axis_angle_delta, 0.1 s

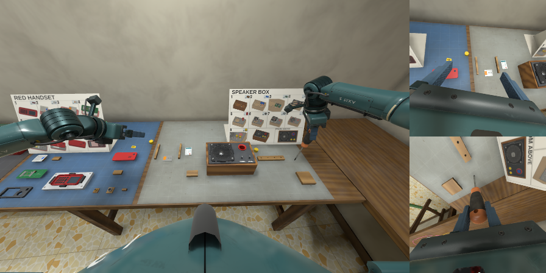R 545 -454 177, -9 -35 -93, 97 -26 0, 33. L 509 297 218, 68 -19 -71, -25 -97 3, 110. Base. Head 0 43. Camera 112 0 567, 73 0 -68, 0 -100 0

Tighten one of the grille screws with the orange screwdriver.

right position: 0.0 -0.2 -0.1; rotation: 0.97 -0.23 -0.06 8.7; gripper: 3.0
left position: 0.0 0.0 0.0
